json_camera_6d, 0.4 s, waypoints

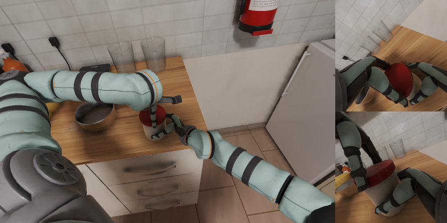R -40 50 602, -90 20 38, 12 -73 67, 72, tips 12 -6 104, 17 79 106, 3 79 105. L -51 6 557, 9 69 72, 24 68 -69, 81, tips 11 12 103, 18 -85 106, 2 -81 106. Camera 501, -8 -69 -72
{"right": {"position": [-0.040, 0.050, 0.602], "rotation": [-0.416, -0.653, -0.633, 0.121, -0.730, 0.673], "gripper": 0.072, "thumb": [0.012, -0.006, 0.104], "index": [0.017, 0.079, 0.106], "middle": [0.003, 0.079, 0.105]}, "left": {"position": [-0.051, 0.006, 0.557], "rotation": [0.967, -0.233, 0.105, 0.240, 0.684, -0.689], "gripper": 0.081, "thumb": [0.011, 0.012, 0.103], "index": [0.018, -0.085, 0.106], "middle": [0.002, -0.081, 0.106]}}

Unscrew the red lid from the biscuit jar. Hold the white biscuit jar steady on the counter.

{"right": {"position": [-0.041, 0.050, 0.604], "rotation": [-0.417, -0.653, -0.632, 0.122, -0.729, 0.673], "gripper": 0.058, "thumb": [0.014, 0.019, 0.106], "index": [0.017, 0.063, 0.107], "middle": [0.003, 0.065, 0.104]}, "left": {"position": [-0.051, 0.007, 0.560], "rotation": [0.958, -0.255, 0.129, 0.272, 0.676, -0.685], "gripper": 0.081, "thumb": [0.011, 0.015, 0.101], "index": [0.018, -0.087, 0.104], "middle": [0.001, -0.084, 0.105]}}
